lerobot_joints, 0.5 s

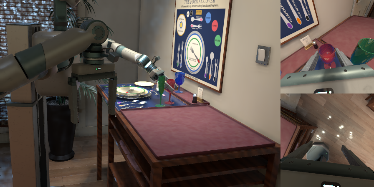R joints 108 105 -79 130 -74 115 -102, 275 -550 222, 0 0 -100, -77 -64 0, 128. L joints 78 73 -92 120 43 -33 46, 665 328 103, 75 -34 -57, -41 -91 0, 72. Torso joints 656. Base. Camera 380 -1439 532, 4 97 -26, 100 -3 4
{"right_j1.pos": 108.5, "right_j2.pos": 105.3, "right_j3.pos": -79.0, "right_j4.pos": 129.8, "right_j5.pos": -74.5, "right_j6.pos": 114.9, "right_j7.pos": -102.5, "right_grip.pos": 100, "left_j1.pos": 77.8, "left_j2.pos": 72.8, "left_j3.pos": -92.0, "left_j4.pos": 119.6, "left_j5.pos": 43.1, "left_j6.pos": -32.7, "left_j7.pos": 46.3, "left_grip.pos": 56, "t1.pos": 655.7, "forward.pos": 0.0, "left.pos": 0.0, "turn_left.pos": 0.0}

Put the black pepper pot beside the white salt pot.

{"right_j1.pos": 108.4, "right_j2.pos": 105.2, "right_j3.pos": -79.0, "right_j4.pos": 129.6, "right_j5.pos": -74.5, "right_j6.pos": 114.9, "right_j7.pos": -102.5, "right_grip.pos": 100, "left_j1.pos": 85.4, "left_j2.pos": 73.9, "left_j3.pos": -88.7, "left_j4.pos": 124.7, "left_j5.pos": 51.4, "left_j6.pos": -47.5, "left_j7.pos": 48.4, "left_grip.pos": 56, "t1.pos": 655.4, "forward.pos": 0.0, "left.pos": -0.1, "turn_left.pos": 0.0}
